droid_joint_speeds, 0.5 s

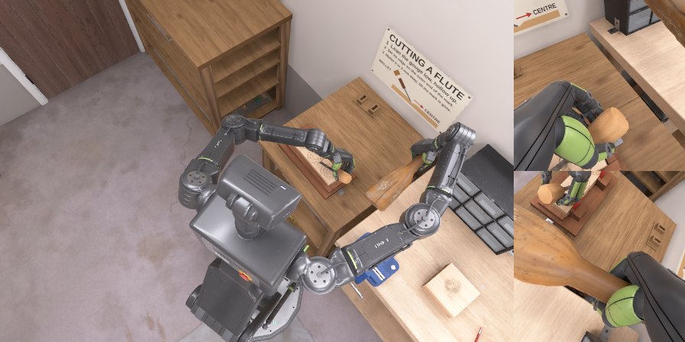R joints 98 31 -90 40 106 -94 -62, 592 -318 1093, -17 -35 -92, 26 89 -38, 0, tips 14 46 120, 21 46 124, 4 42 121, -12 47 122, -27 46 108. L joints 67 18 -75 94 61 -60 56, 468 -106 980, -28 -35 -89, -89 45 10, 32, tips 14 -21 125, 20 -68 125, 4 -67 125, -13 -63 121, -27 -65 109. Torso joints 479. Base. Camera -173 -203 2278, 33 26 -91, 59 -81 -2

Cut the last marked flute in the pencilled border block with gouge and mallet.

[0.00, 0.01, 0.00, 0.02, 0.00, 0.00, 0.00, 1.00, 0.000, 0.000, 0.000, 0.000, 0.000, 0.000, 0.000, 0.000, 0.000, 0.000, 0.000, 0.000, 0.000, 0.000, 0.000, 0.00, -0.01, 0.00, 0.00, -0.01, 0.00, 0.01, 0.82, 0.000, 0.000, 0.000, 0.000, 0.000, 0.000, 0.000, 0.000, 0.000, 0.000, 0.000, 0.000, 0.000, 0.000, 0.000, 0.000, 0.000, 0.000, 0.002]
